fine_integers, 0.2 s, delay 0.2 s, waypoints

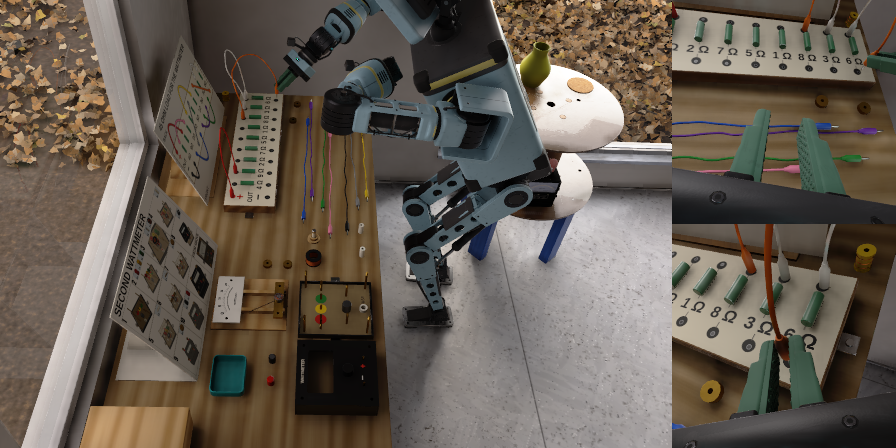R 594 -237 82, 67 42 -61, 53 -84 1, 10. L 423 -42 182, 76 -14 -63, -19 -98 0, 24. Base. Camera 458 1596 1420, -3 -67 -74, -100 0 4
59449,-23741,8240,-25132,-7339,-12488,1020,42292,-4179,18202,27540,-2651,13147,2418,0,0,0

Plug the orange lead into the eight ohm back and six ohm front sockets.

59520,-23681,7663,-25133,-7337,-12487,19,42328,-4212,18189,27539,-2651,13145,2418,30,-2,2
